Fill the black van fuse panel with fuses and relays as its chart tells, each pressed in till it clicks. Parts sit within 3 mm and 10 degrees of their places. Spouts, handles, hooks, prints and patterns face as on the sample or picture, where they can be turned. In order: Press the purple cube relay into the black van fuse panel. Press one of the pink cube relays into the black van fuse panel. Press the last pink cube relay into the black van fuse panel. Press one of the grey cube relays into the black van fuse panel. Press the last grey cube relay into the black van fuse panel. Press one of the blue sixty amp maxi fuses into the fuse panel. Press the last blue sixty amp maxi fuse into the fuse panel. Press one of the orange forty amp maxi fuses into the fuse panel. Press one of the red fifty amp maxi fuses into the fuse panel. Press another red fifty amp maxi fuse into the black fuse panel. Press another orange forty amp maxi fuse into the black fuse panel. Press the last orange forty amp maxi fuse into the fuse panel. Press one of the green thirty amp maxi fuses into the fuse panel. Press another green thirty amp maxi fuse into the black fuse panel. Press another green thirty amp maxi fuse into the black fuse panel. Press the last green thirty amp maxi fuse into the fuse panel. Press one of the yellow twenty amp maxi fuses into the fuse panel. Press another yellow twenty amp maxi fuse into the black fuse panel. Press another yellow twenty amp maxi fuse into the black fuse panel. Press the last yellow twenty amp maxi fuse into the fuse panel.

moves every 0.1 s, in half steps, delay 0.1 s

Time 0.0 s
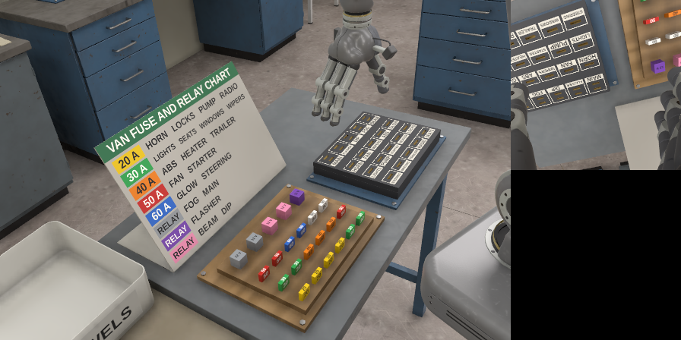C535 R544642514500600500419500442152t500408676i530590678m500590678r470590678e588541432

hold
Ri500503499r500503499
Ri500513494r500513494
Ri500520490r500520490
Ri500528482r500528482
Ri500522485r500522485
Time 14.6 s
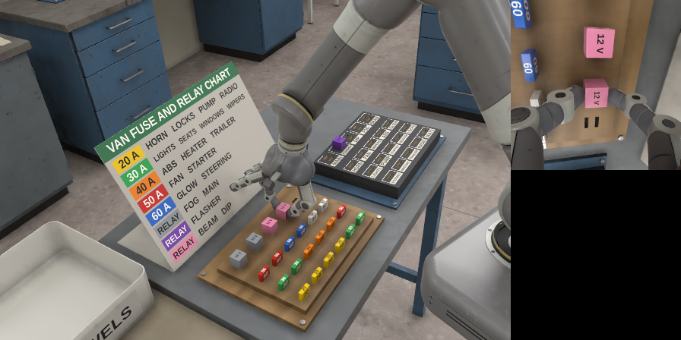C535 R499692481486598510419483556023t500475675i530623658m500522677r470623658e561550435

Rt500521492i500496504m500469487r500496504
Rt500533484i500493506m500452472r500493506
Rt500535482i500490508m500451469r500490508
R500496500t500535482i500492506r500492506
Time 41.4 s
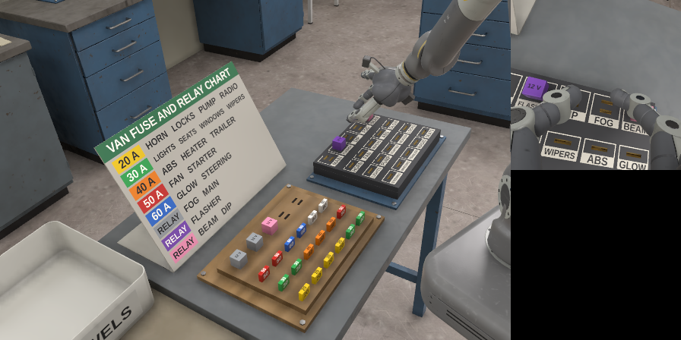C535 R550675554443573538538482591033t500471675i530625657m500528678r470624657e603553461

R456502439504474484500
R456500439504474482500
R455500437504474482500
R456500439504474484500
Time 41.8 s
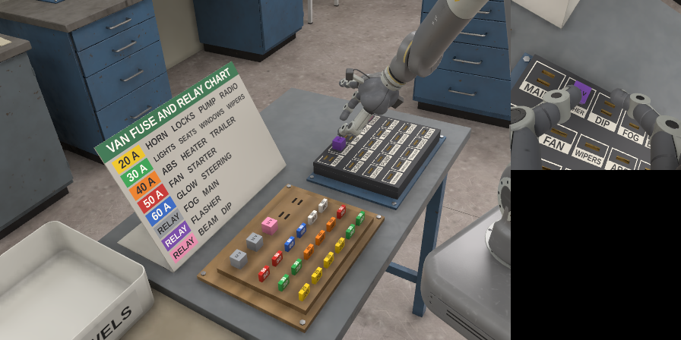C535 R540676540446579530516475596033t500471675i530625657m500528678r470623658e598549455

R456500439504474484500
R457500437504474482500
R455500437504474482500
R456500439504474484500
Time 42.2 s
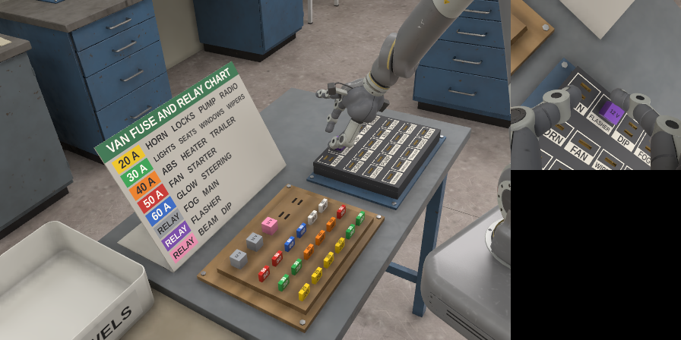C535 R530676526451585522493471595033t500471675i530625657m500528678r470623658e592546448

R458502440504474484500
R456500439504474484500
R455500437504474482500
R455502437504474482500
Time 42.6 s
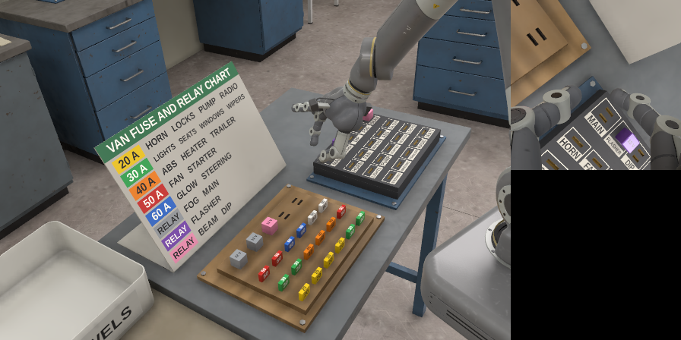C535 R521676513459590516471470591033t500471675i530625657m500528678r470623658e585544442

R454500439504474484500
R456500439504476484500
R457500437504474482500
R455500437504474482500
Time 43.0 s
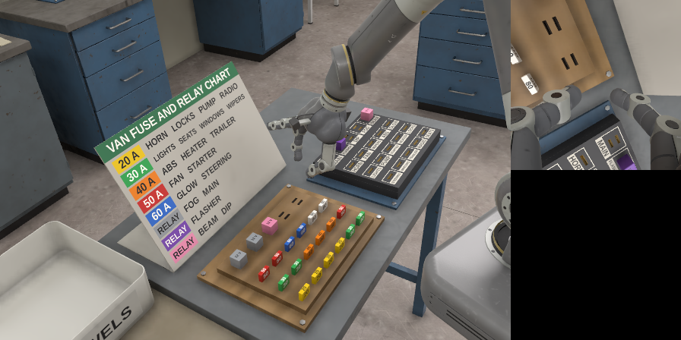C535 R511676499468594512450472582033t500471675i530625657m500528678r470623658e579543436

R455500437504474482500
R457500437506474483500
R456500439505474485500
R455502437504476484500
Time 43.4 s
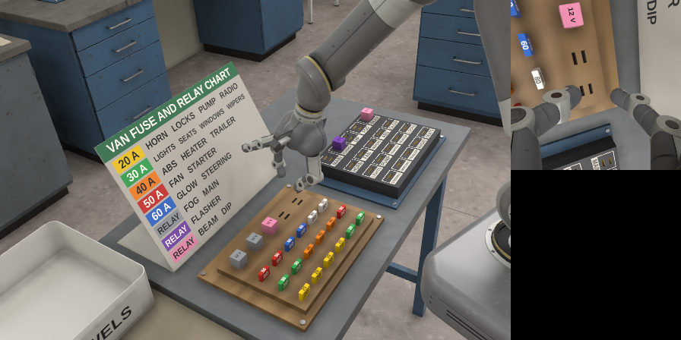C535 R501676485477597510431477569033t500471675i530625657m500528678r470623658e573543430

R455506437503478486500
R457516442502482488500
R463528448503486491500
R474538461502492494500
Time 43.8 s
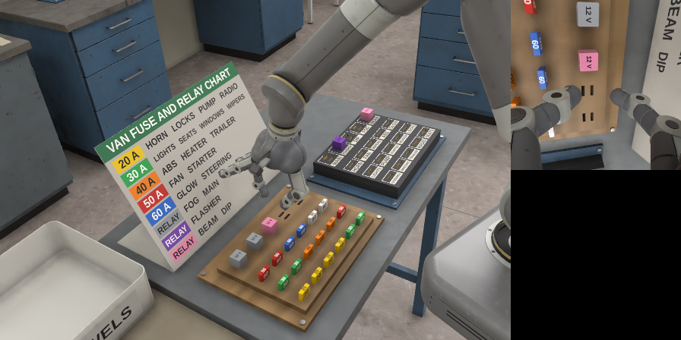C535 R492680472486598510420483558033t500471675i530625657m500528678r470623658e565546428

R487544478
R496542492
R499536497
R500528500
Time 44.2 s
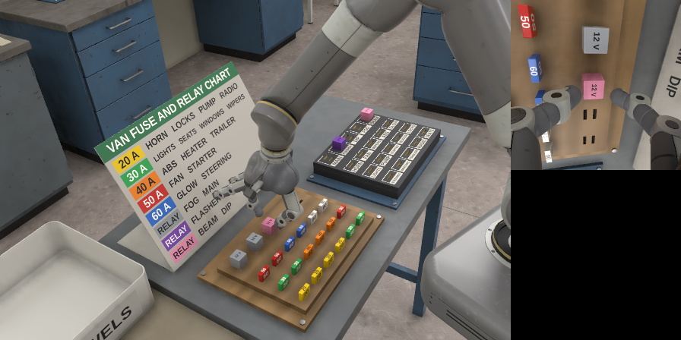C535 R490689469487599510419483557033t500471675i530625657m500528678r470623658e558549429

R500518500
R502510501
Rr500502498
R500500500
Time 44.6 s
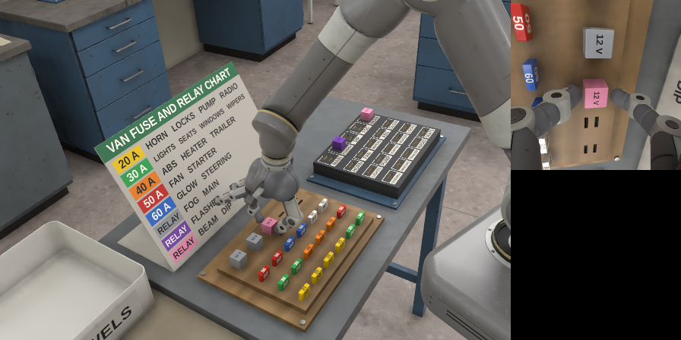C535 R490692469486599510419483557033t500471675i530625657m500528678r470623659e557550430

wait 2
Rt500507501m500491500r500502498
Rt500502499m500494498
Rt500514495i500497502m500477491r500499501
Rt500501499i500500499m500497499r500502498
Rt500515495i500498501m500479492r500500499
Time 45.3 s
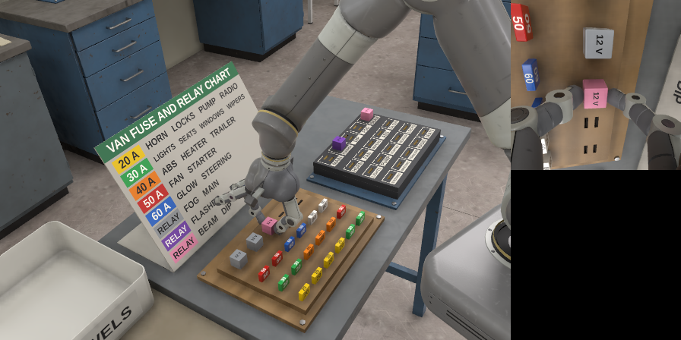C535 R490692469486599510419483557022t500475675i530623659m500520676r470622660e557550430

Rt500528489i500493506m500462481r500497502
Rt500536482i500493506m500450469r500494505
Ri500492506r500494505
R500492500t500534483i500492506r500495504
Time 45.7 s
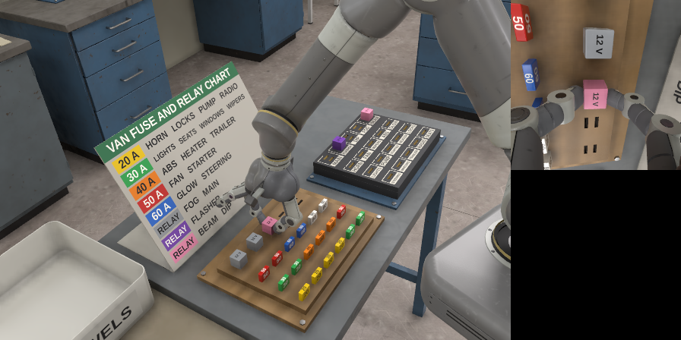C535 R490692469486599510419483557020t500476675i530617663m500519677r470614666e557550430

R500476500i500492505r500496503
R502452505i500492505r500496503
R507428511i500492505
R521426531i500492505r500498501
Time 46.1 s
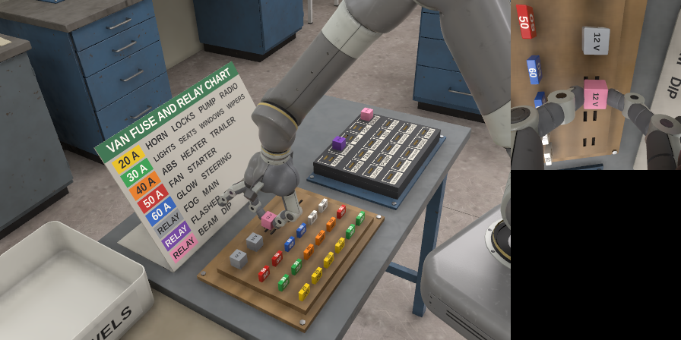C535 R490684470486599510419483557019t500477674i530608669m500519677r470610669e563546427

R540444559i500492505
R553470583i500491504
R560490592i500493503r500497502
R562500593i500495502m500451470r500495503
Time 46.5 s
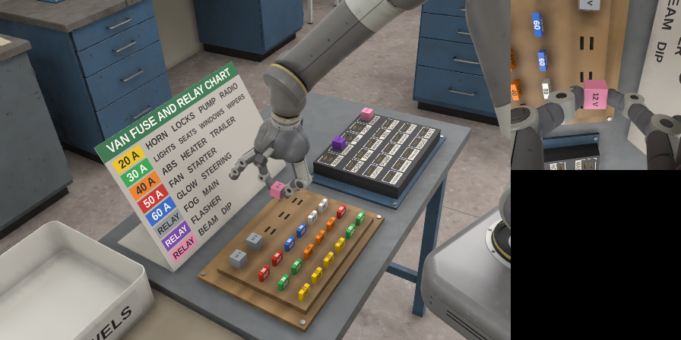C535 R500674484486599510419483557019t500477674i530598675m500519676r470608670e571544430

R560500592
R560500592r500498501
R563500591r500499501
R562500593
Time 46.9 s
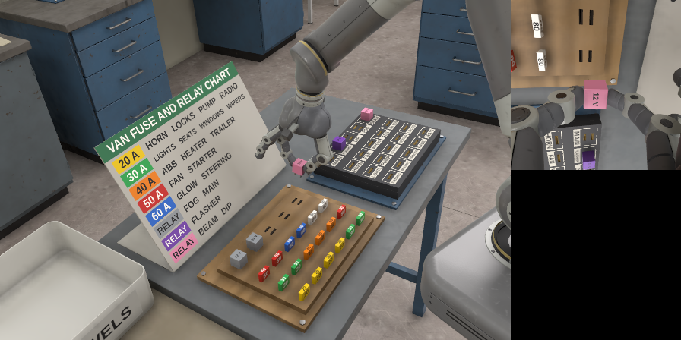C535 R514674504486599510419483557019t500477674i530595676m500519676r470603673e574546439

R562500593
R562500593r500504497
R560500592
R561500590
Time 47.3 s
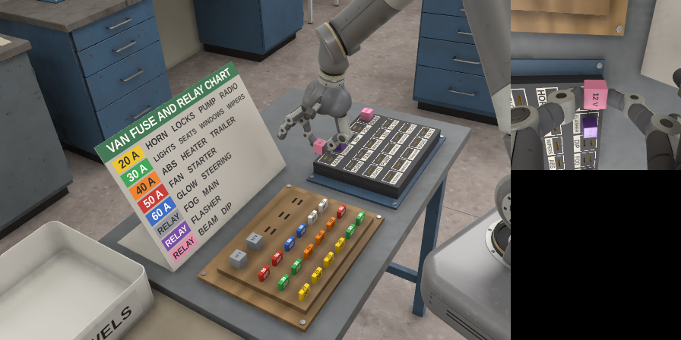C535 R528674525486599509419483557019t500477674i530595676m500519676r470604673e577549449

R561500590
R559500590
R558504587
R546516572
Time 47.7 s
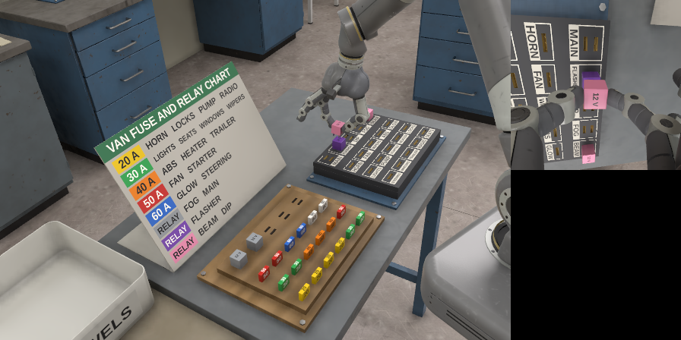C535 R541674545486599509419483557019t500477675i530595676m500519676r470603674e580555460

R532534548
R517540523
R505534508
R500520500
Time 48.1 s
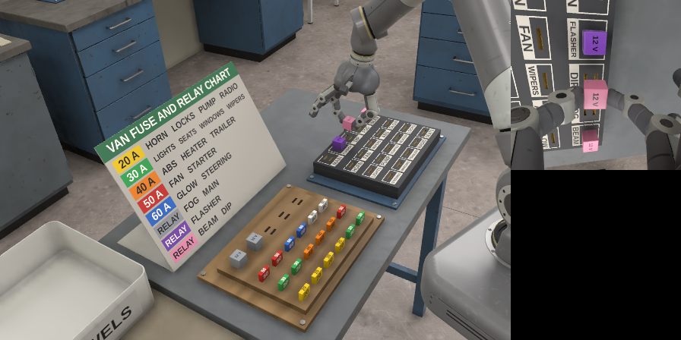C535 R547681554486599509419483557019t500477675i530595676m500519676r470603674e581561468

hold
R501500498
hold
R500500500
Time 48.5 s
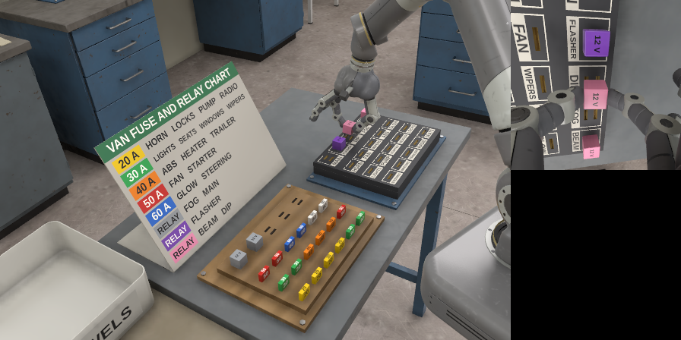C535 R547683554486599510419483557019t500477675i530595676m500519676r470602674e581561468

R497500501497500497500
R497502503493500491500
R497506503493500491500
R499510502
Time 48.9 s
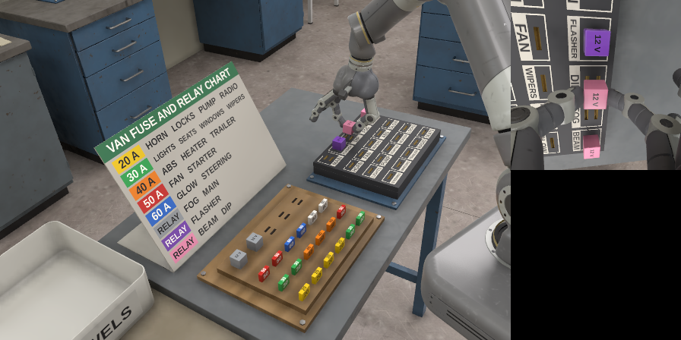C535 R547683554490599506419488557019t500477675i530595676m500519676r470602674e578563469

R503512499
R501518498
R498522499
R501528498
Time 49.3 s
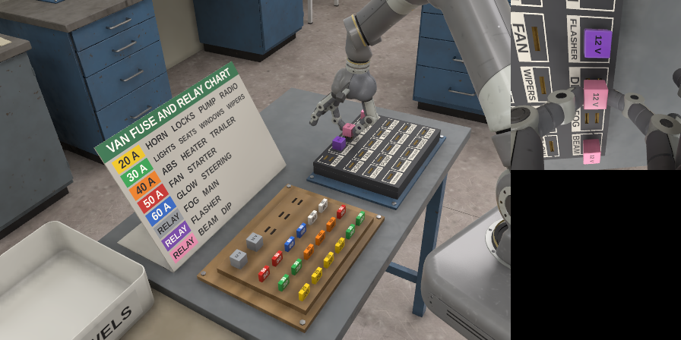C535 R547686554491599506419489557019t500477674i530595676m500519676r470602674e578565471

R500534500
R501540498
R501538498
hold
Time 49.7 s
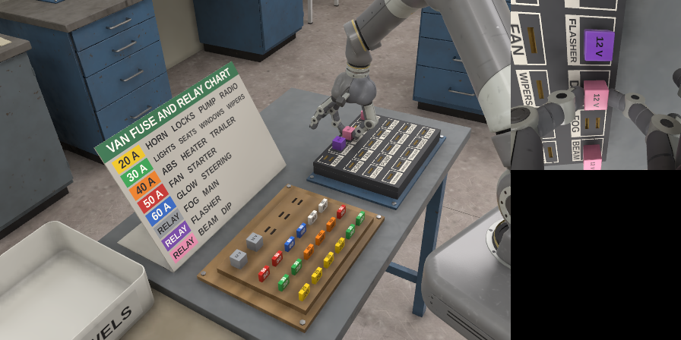C535 R547688554491599507419489557019t500478674i530595676m500520676r470602674e578565472

R500528500
R500514500
R500504500
R500500500
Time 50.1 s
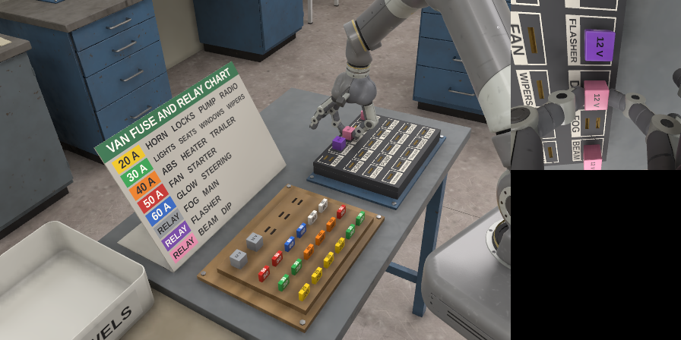C535 R547688554491599506419489557019t500477674i530595676m500520676r470602674e578565471

R500498500
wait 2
Rt500518493m500473488r500503498
Rt500501500m500499500r500501500
Rt500499500m500501500
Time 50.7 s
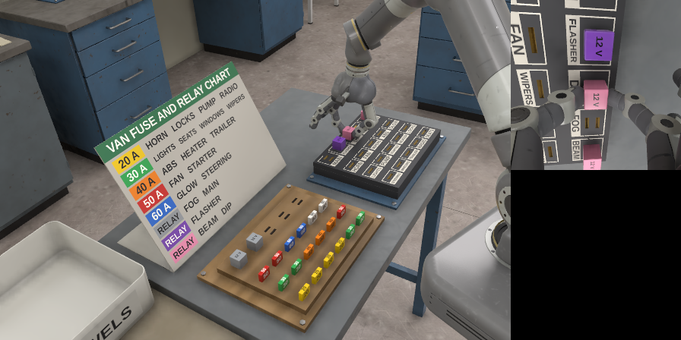C535 R547688554491599506419489557021t500476675i530595676m500521677r470602674e578565471

Rt500497500m500502500
Rm500502500
Rt500498500i500502499m500502500
Rt500498500i500505498m500502500r500503498
Rt500499500i500507497r500505497
R500492500t500499500i500515492m500502500r500513491
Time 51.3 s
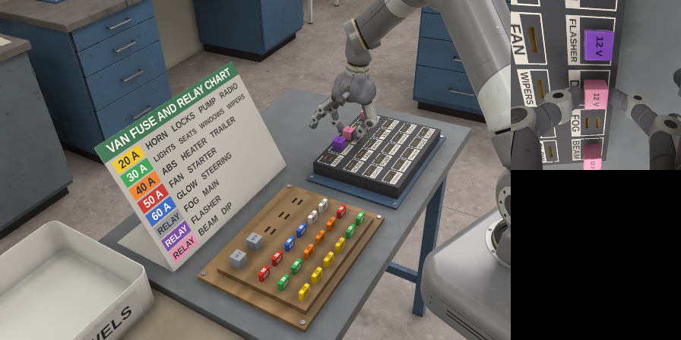C535 R547688554491599506419489557028t500473675i530598675m500524677r470604673e578565471

R500480500t500498501i500516490m500502501r500512491
R495462492i500516489m500502501
R485448476i500515489m500502501r500510492
R470452453r500509493
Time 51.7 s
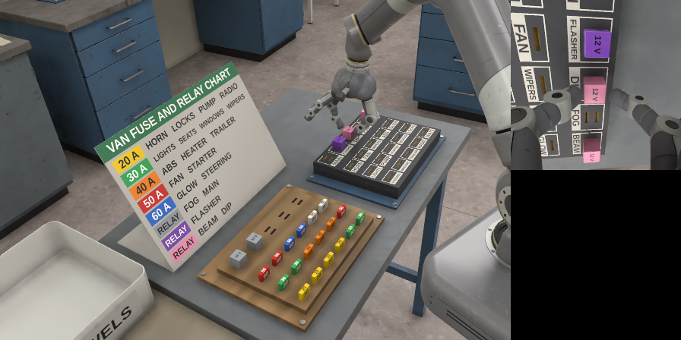C535 R546682553491599506419489557032t500471676i530615664m500527678r470616664e578561467

R453474430500500500500t500499500i500507494r500507494
R445494416
R442500413499500502500r500501499
R444500416r500504497
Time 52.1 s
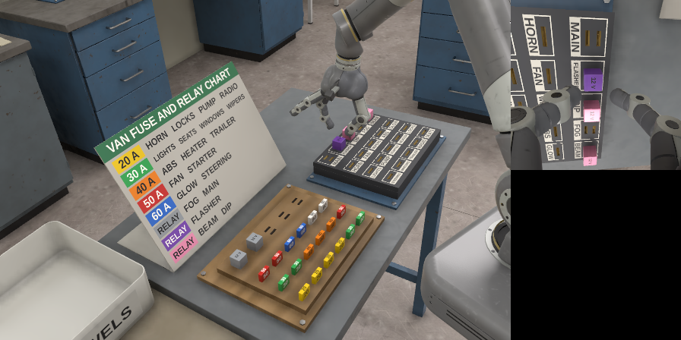C535 R536677537491599506419489557033t500470676i530624658m500527678r470621660e576554456

R444502414502500501500
R442502413r500502498
R442500413499498502500
R442502413
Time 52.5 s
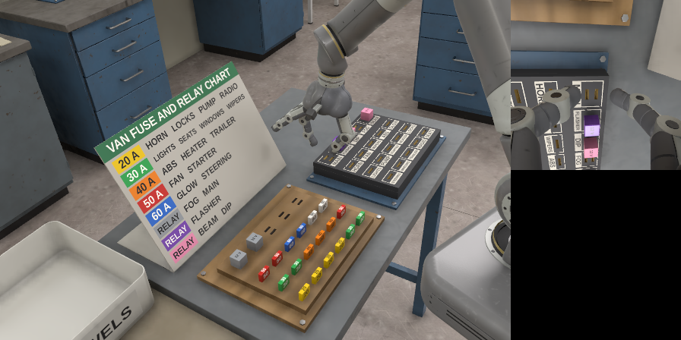C535 R523677518490599508419487557034t500470676i530624657m500527678r470625657e573549445

R442502413499500502500
R442500413
R444500414
R444502416
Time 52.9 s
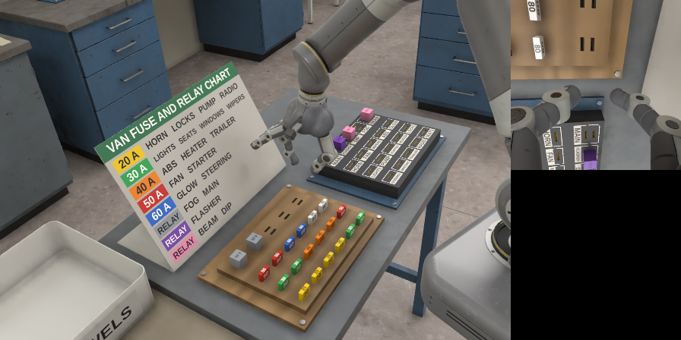C535 R510677499489599508419486557034t500470676i530624657m500527678r470624657e570546437

R444502414502500501500
R444500414
R444500414
R444502416499498502500
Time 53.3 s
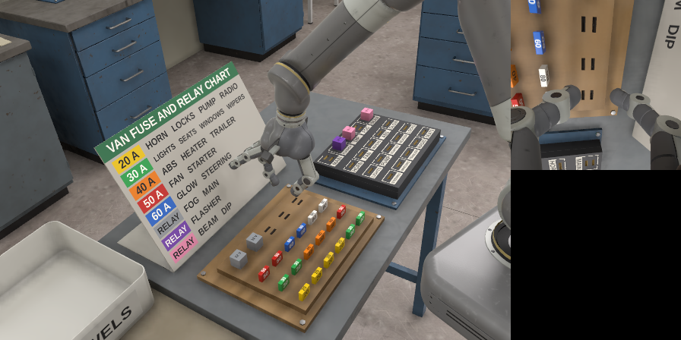C535 R497677480488599509419485557034t500470676i530624657m500527678r470624657e566545429

R444504416e476502466
R447514419501500503500e470506470
R454532428e464512481
R467546450499500502500
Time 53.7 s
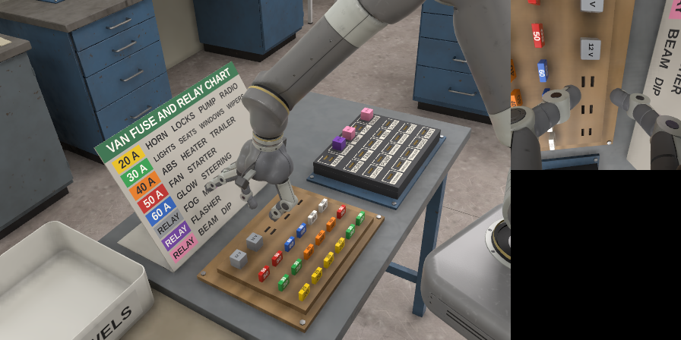C535 R485680462487599510419484557034t500470676i530624657m500527678r470624657e560547423

R485552477
R496546492
R501534498
R500518500501500503500
